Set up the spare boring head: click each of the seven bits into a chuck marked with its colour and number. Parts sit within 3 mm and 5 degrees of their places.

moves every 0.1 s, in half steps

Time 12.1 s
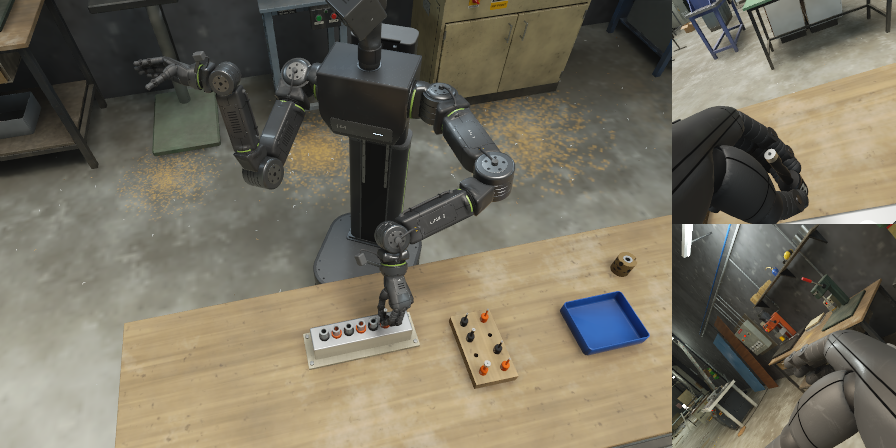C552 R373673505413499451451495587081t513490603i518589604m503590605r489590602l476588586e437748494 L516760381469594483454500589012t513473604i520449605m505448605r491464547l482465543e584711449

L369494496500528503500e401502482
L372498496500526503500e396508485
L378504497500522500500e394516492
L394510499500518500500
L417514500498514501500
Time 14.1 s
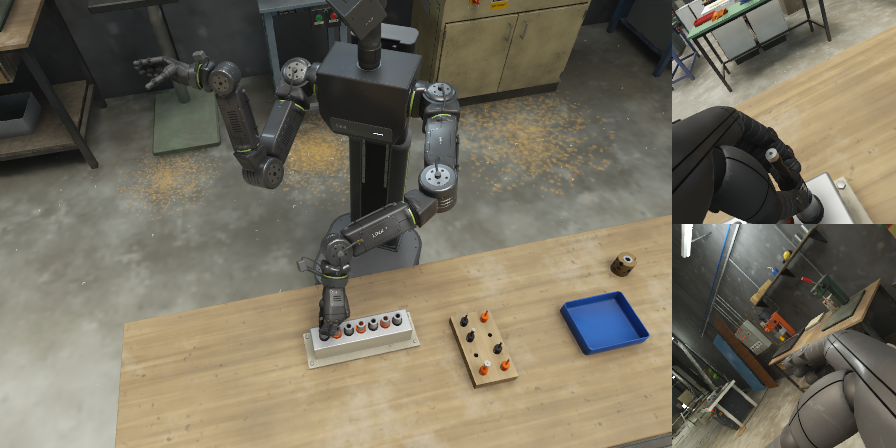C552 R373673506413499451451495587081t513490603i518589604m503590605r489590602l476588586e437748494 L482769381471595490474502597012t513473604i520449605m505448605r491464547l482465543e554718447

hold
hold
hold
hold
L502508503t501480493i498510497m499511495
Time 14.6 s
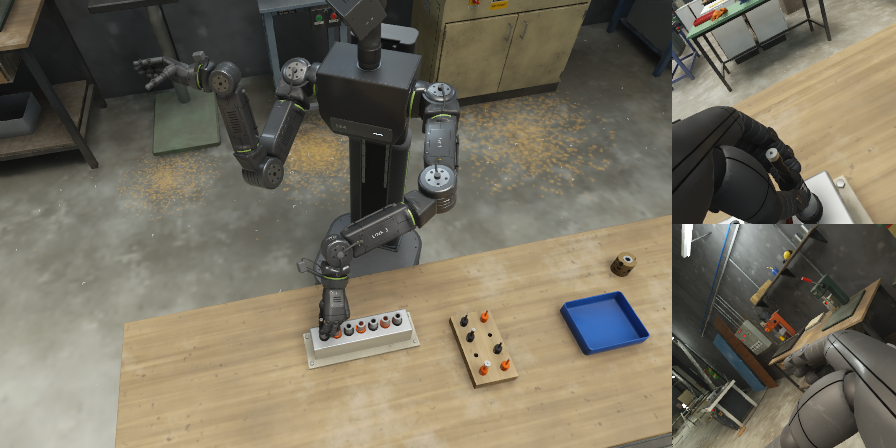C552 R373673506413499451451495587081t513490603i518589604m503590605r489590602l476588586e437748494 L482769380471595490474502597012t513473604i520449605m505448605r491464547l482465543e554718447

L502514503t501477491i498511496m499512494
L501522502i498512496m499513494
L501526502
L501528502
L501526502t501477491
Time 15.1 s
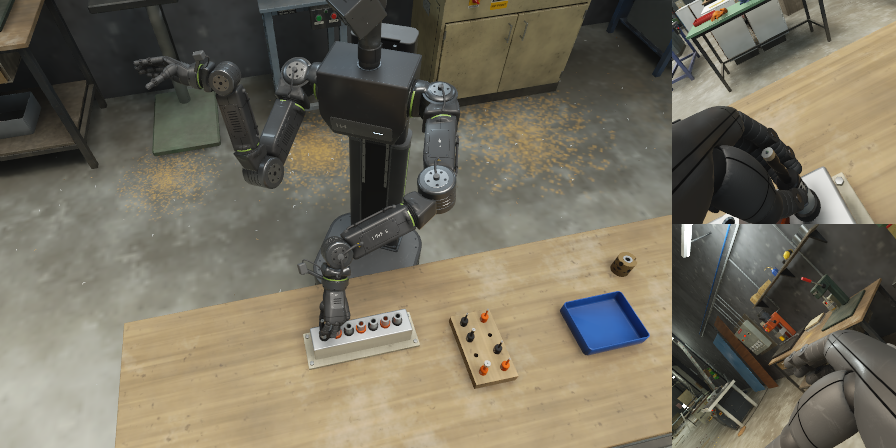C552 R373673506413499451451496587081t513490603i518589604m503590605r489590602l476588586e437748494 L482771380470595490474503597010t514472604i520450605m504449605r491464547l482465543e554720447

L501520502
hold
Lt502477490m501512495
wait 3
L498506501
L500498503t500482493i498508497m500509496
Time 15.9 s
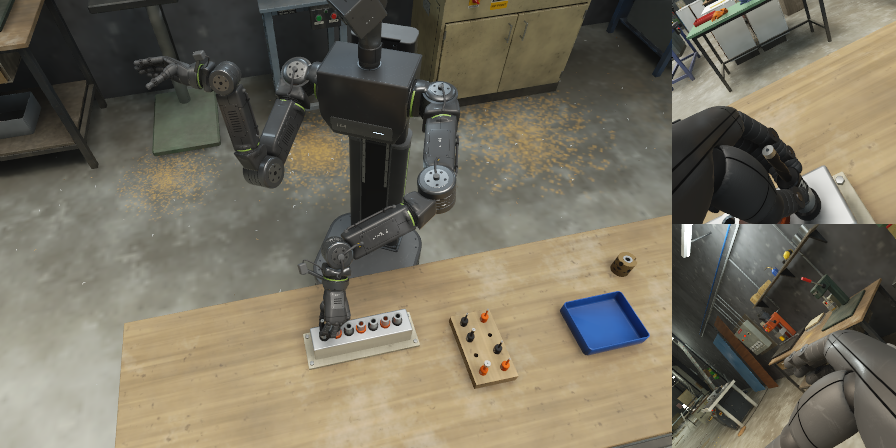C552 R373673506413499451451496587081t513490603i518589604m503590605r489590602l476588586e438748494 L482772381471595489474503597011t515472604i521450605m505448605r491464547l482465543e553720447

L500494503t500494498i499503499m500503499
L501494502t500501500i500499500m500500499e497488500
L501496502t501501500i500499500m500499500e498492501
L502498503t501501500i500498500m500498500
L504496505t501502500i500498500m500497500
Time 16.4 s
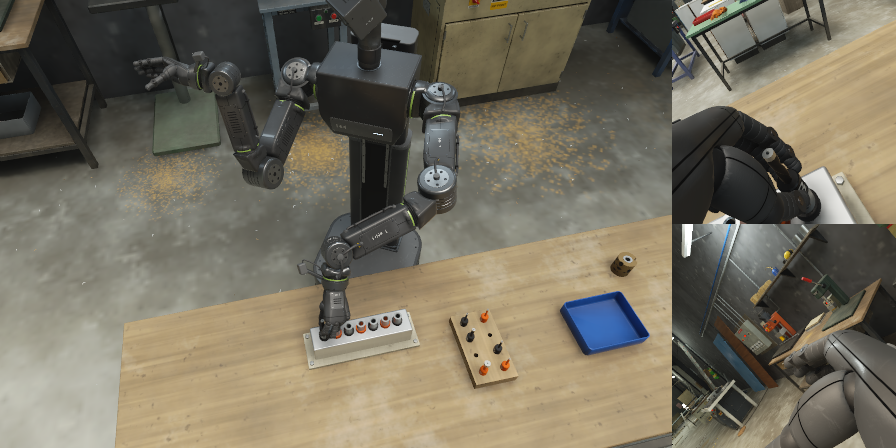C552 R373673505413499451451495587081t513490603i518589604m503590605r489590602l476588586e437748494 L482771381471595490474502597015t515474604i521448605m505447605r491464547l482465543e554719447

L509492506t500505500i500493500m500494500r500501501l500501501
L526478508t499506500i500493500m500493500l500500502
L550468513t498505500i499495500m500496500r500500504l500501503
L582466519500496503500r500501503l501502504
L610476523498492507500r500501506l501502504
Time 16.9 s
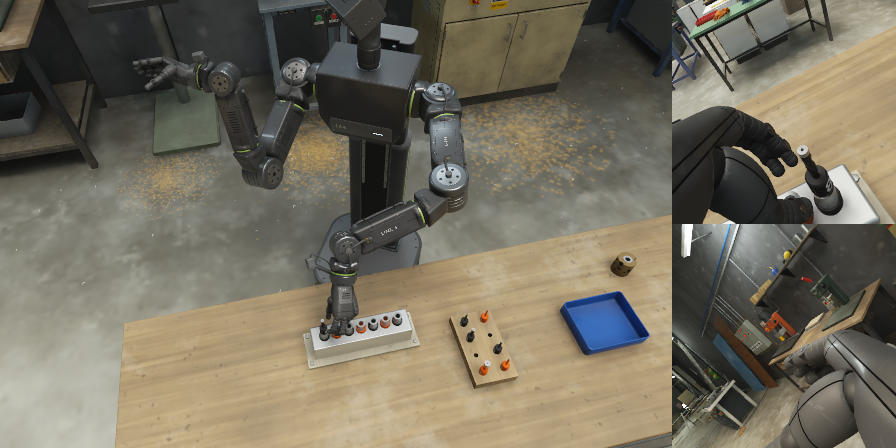C552 R372673506413499451451495587081t513490603i518589604m503590605r489590602l476588586e437748494 L489767382470595490474502596028t514480604i520441605m505440605r491465550l481466546e563716446

L626486525496488508500e628490511
L633496527497486510500r500500504e631494521
L636502528497484510500l500500501e624496529
L636506528496482511500l500500501
L636508528496482511500l500500501
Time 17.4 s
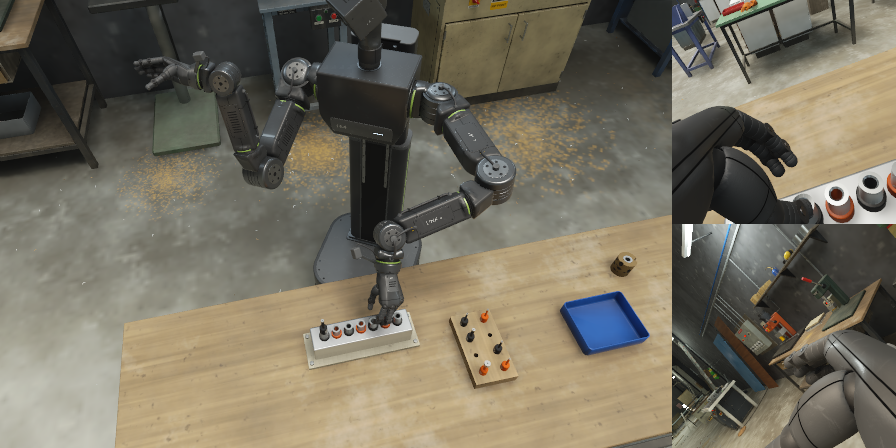C552 R373673505413499451451495587081t513490603i518589604m503590605r489590602l476588586e437748494 L516766387465592483464503593028t513481604i520441605m505440605r491466555l482467549e591715451

L634508529494480512500
L633506527495480514500
L633506527495480514500
L633506527495480514500
L633506527494480512500
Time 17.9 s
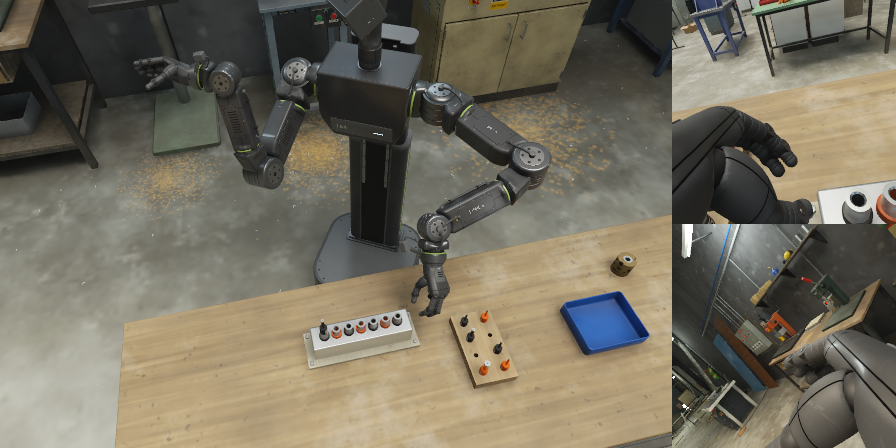C552 R373673505413499451451495587081t513490603i518589604m503590605r489590602l476588586e437748494 L545767393459587474450503587028t513481604i520441605m505440605r491466555l482467550e614718465

L633508527494480512500
L633508527494480512500
L632508529494482512500
L632510529496482511500
L630512527494484509500
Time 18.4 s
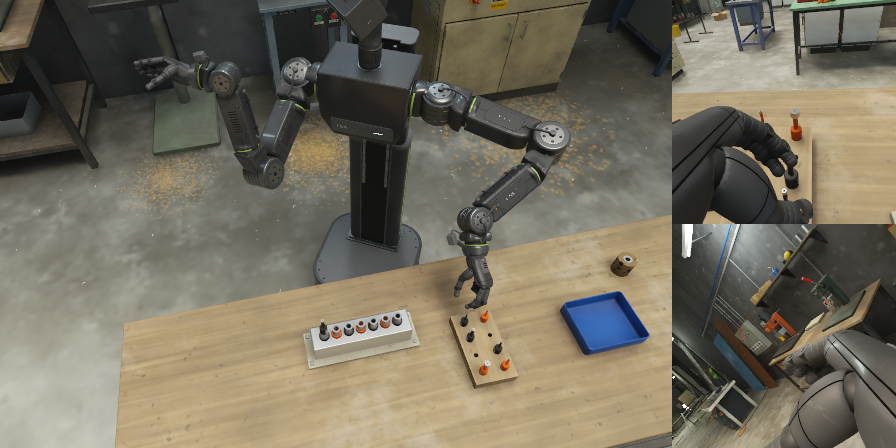C552 R373673505413499451451495587081t513490603i518589604m503590605r489590602l476588586e437748494 L573769398456582464438501579028t513481604i520441605m505440605r491466555l482467550e630717485

L625516526496486508500
L604516522498488507500
L579516518498492504500
L546510511
L522506506
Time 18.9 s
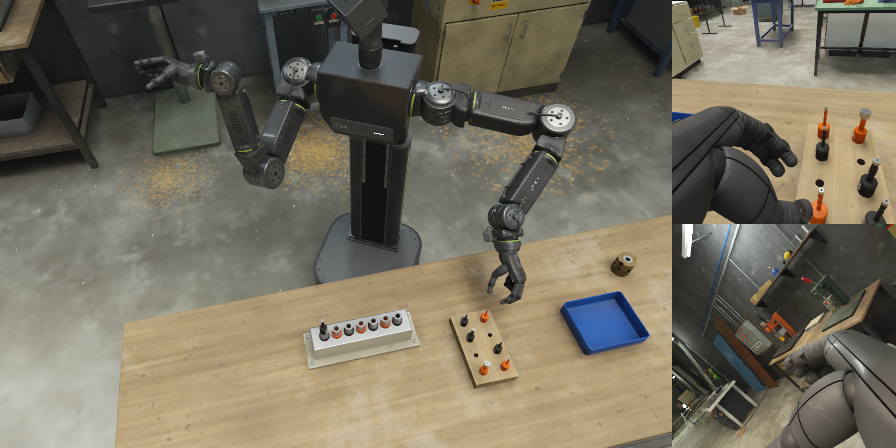C552 R373673505413499451451495587081t513490603i518589604m503590605r489590602l476588586e437748494 L594773402455579459432500574028t513481604i520441605m505440605r491466555l482467550e636715498

hold
hold
hold
L492510496
L483526488
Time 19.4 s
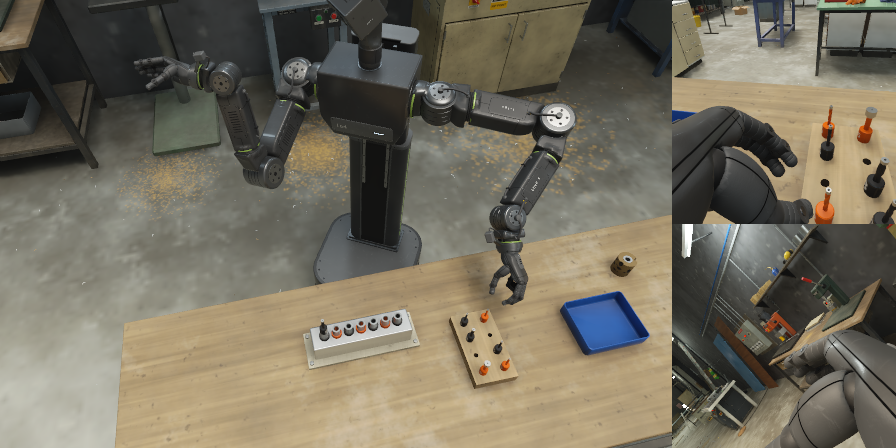C552 R373673505413499451451495587081t513490603i518589604m503590605r489590602l476588586e437748494 L594774402455579458432500573028t513481604i520441605m505440605r491466555l482467550e636715498

L472546479
L465558474
L469562478
L476558485t499498500i500503500m500502500
L488548494t499496500i500505500m500504500
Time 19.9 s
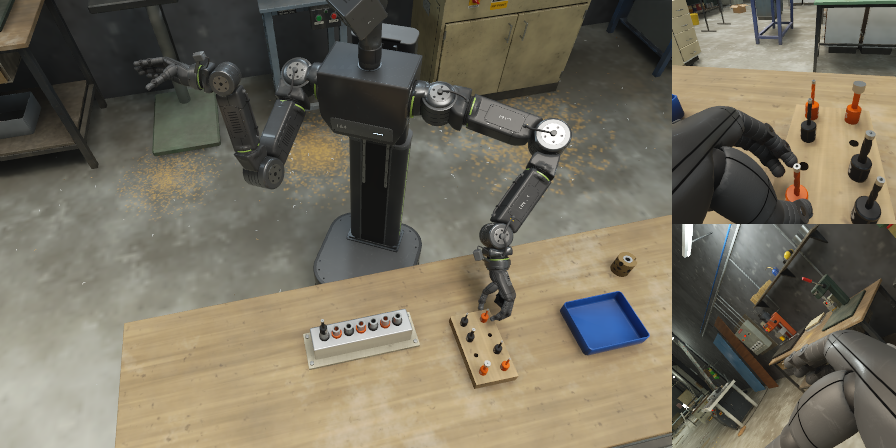C552 R373673505413499451451495587081t513490603i518589604m503590605r489590602l476588586e437748494 L589786397455579459432500574026t513480604i520442605m505441605r491466555l482467550e632719488

L494536499i500505500
L497522502t500497500i500505500m500504500
Lt500497500i500505500m500504500
Lt500497500i500505500m500504500
Lt500497500i500505500m500504500
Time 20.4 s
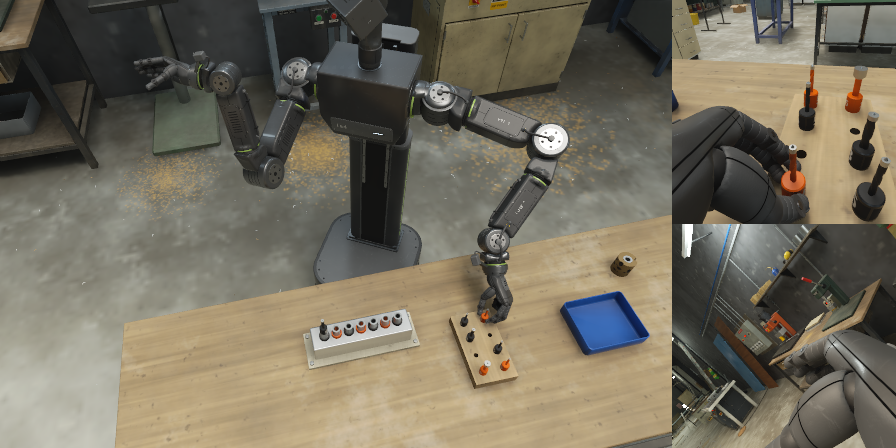C552 R373673505413499451451495587081t513490603i518589604m503590605r489590602l476588586e437748494 L588790396455579458432500574016t512476604i520448606m505447605r491466555l482467550e631720486

Lt500502500i500500499m500504500
Li500500499m500504500
Lt500499500i500502499m501500500
Lt501493499i499505499m500501499
Lt501488498i499507499m500503498r500500497l501500498
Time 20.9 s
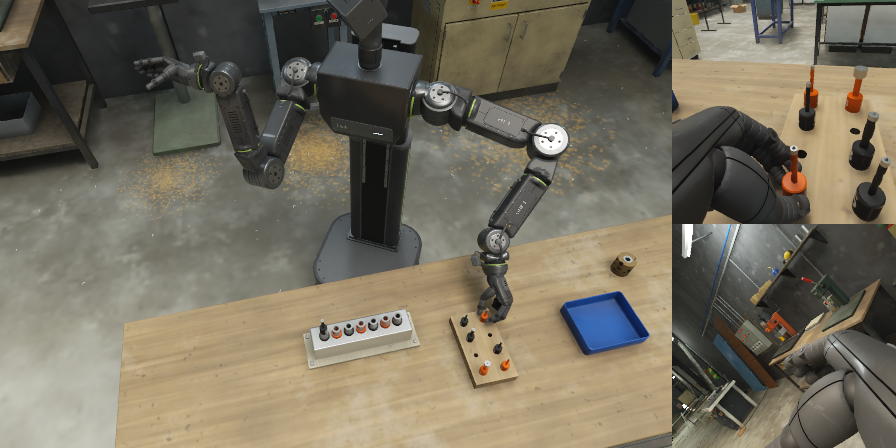C552 R373673505413499451451495587081t513490603i518589604m503590605r489590602l476588586e437748494 L588790396455579459432500574015t513476604i520450605m505449605r491466555l482467550e631720486

Lt501488497m500504498
Li499507498m500505498
L497496502r500500498l501500498
Li498508497r500500498
L497496502498500501500r500500498l500500498
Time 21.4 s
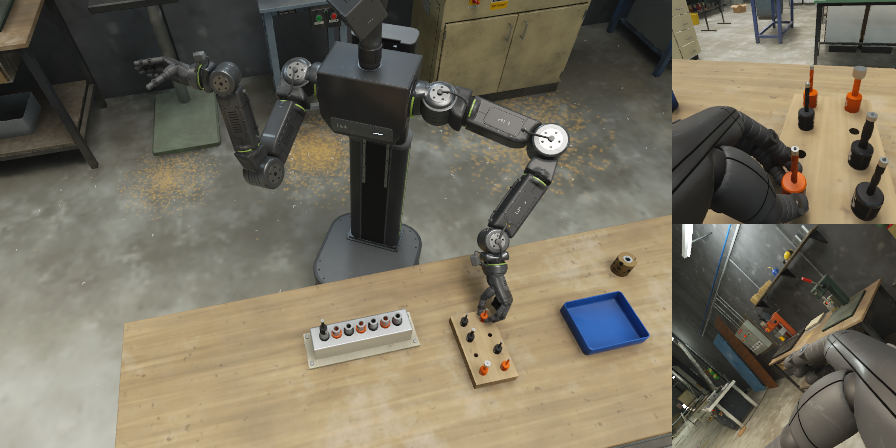C552 R373673505413499451451495587081t513490603i518589604m503590605r489590602l476588586e437748494 L588790396455579458432500574013t512475604i520450605m505450605r492466551l483467546e631720486

Lt502489497r500500498l500500498
L500498503t502488497r500500498
L500498503500500500500r500499498l500499498
L500490503t503487496r500499498
L498474501
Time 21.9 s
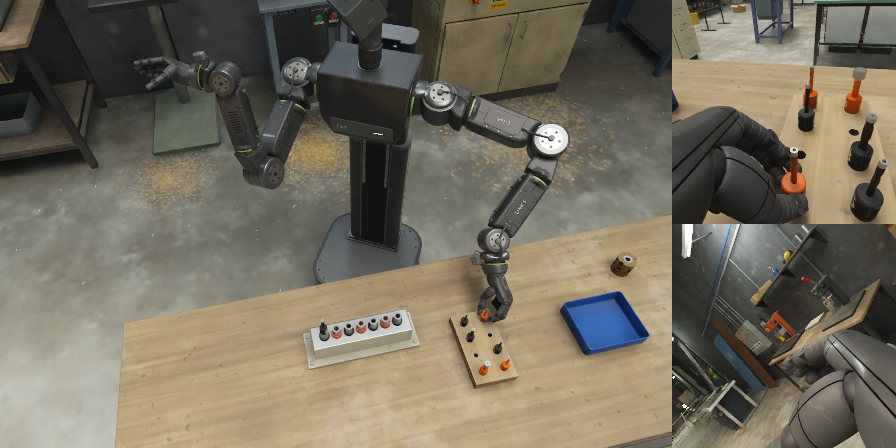C552 R373673505413499451451495587081t513490603i518589604m503590605r489590602l476588586e437748494 L588790396455579458432500574013t512475604i520450605m505450605r492465549l482466544e631720486

L497452502i499508497m500505498r500499498l500499499
L497430502
L488410501500502500500t502486496i499509497m499506498
L470394497500506500500t502485496r500499499
L444398492500512500500
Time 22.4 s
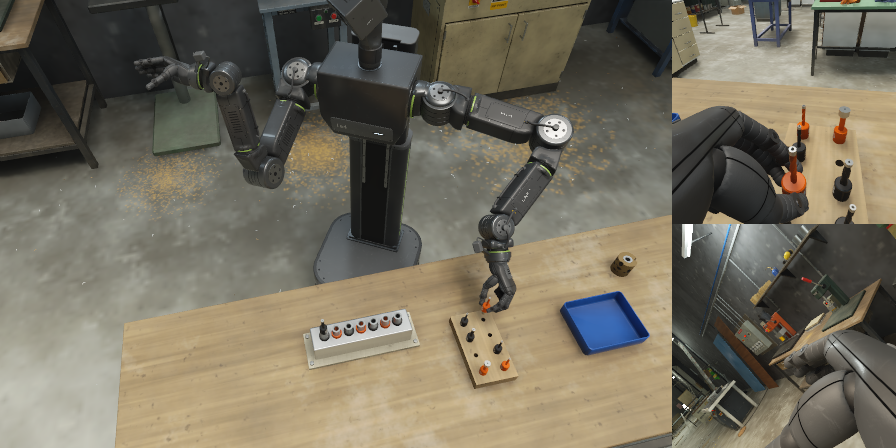C552 R373673505413499451451495587081t513490603i518589604m503590605r489590602l476588586e437748494 L585773396454579459433500575013t512475604i521451605m505450605r492464547l482465543e633717490

L414416489500516500500
L389444486501518502500
L375466484501520502500
L371480482501522502500
L370486483500522503500e442508423
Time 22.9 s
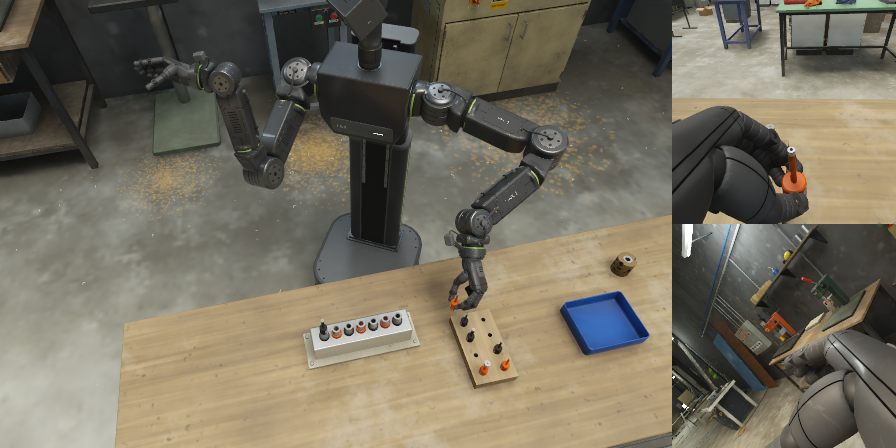C552 R373673505413499451451495587081t513490603i518589604m503590605r489590602l476588586e437748494 L561763392448579467445499583012t512475604i521451605m504450605r492464547l482465543e627718479

L368490484500524503500e440504427
L368490484500524503500e432502426
L370490483501524502500
L370490483501524502500
L370490483501524502500i497510497
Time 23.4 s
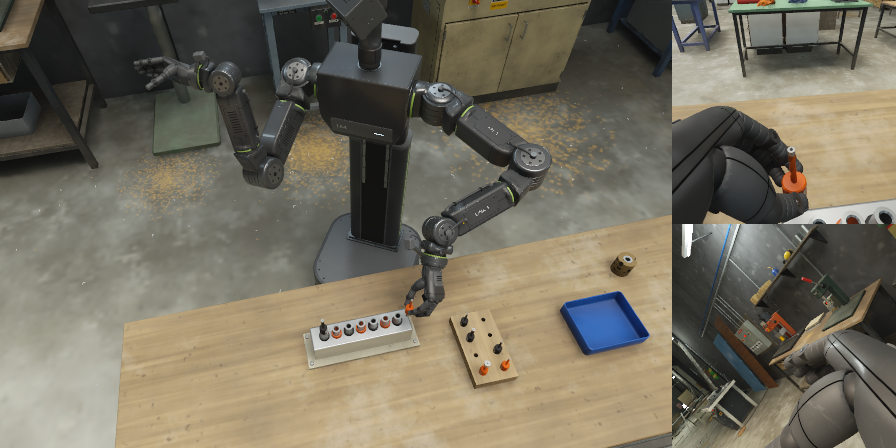C552 R373673505413499451451495587081t513490603i518589604m503590605r489590602l476588586e437748494 L533762388442579477460497592012t512475604i521451605m504450605r492464547l482465543e613719464

L370490483500522503500
L370492483498522501500e405504444
L370494483500520503500e402500449
L370498483500520500500
L375504484501518502500
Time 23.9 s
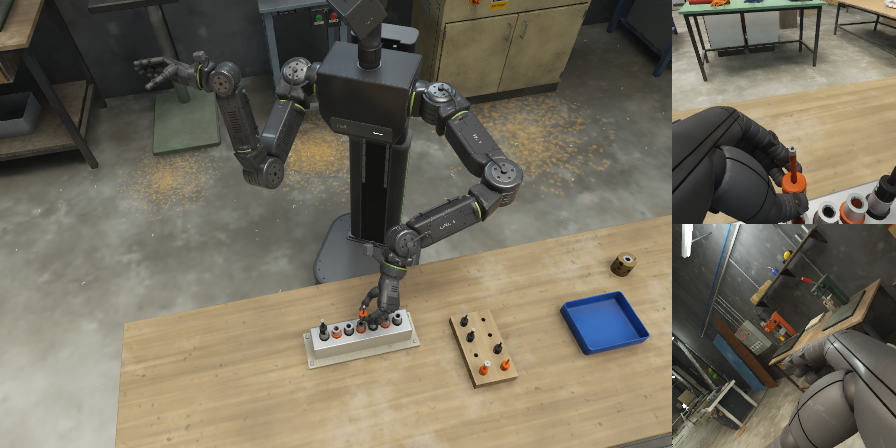C552 R373673505413499451451495587081t513490603i518589604m503590605r489590602l476588586e438748494 L505761384439578488475496597012t512475605i520450606m504450605r492464547l482465543e593720452

L392508486500514500500
L417512490498508501500t503485495m501504498
L446510495498504501500
hold
hold
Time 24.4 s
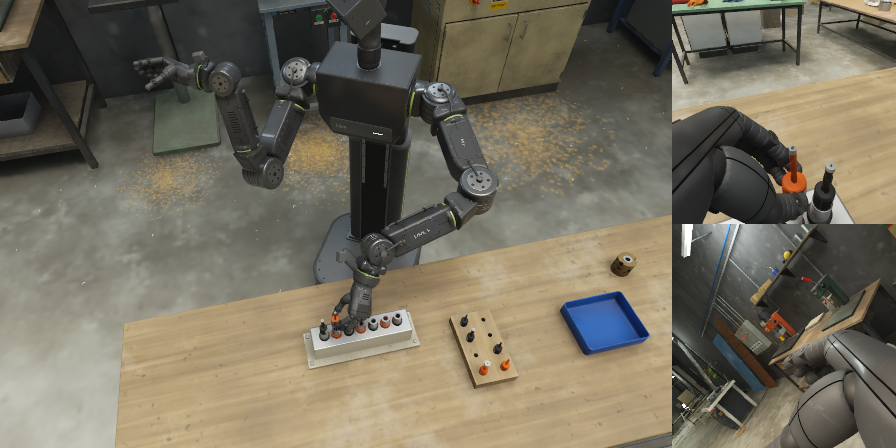C552 R373673505413499451451495587081t513490603i518589604m503590605r489590602l476588586e438748494 L490763382438578491481496598013t512475604i520450606m506450605r492464547l482465543e578722448

hold
L501498502
hold
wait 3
L504500502
hold
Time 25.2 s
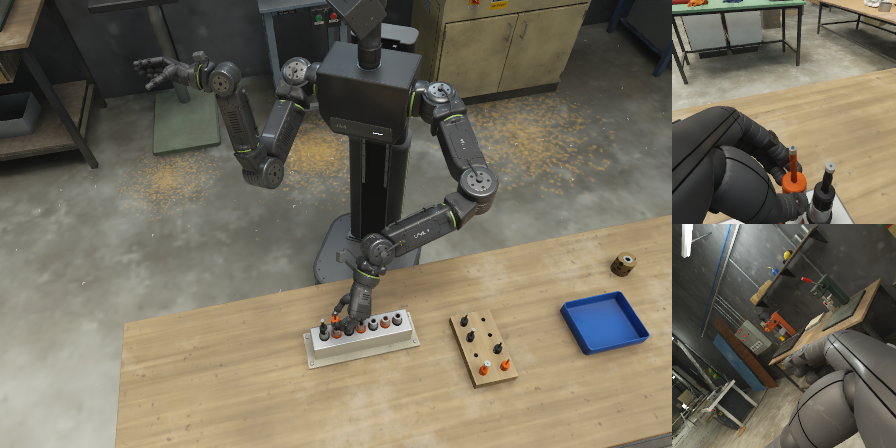C552 R373673505413499451451495587081t513490603i518589604m503590605r489590602l476588586e438748494 L490763382438578491481496598013t512475604i520450606m506450605r492464547l482465543e578722448

hold
hold
L501502504496500495500
L501506504493500490500
L501512504
L500516503e492502499
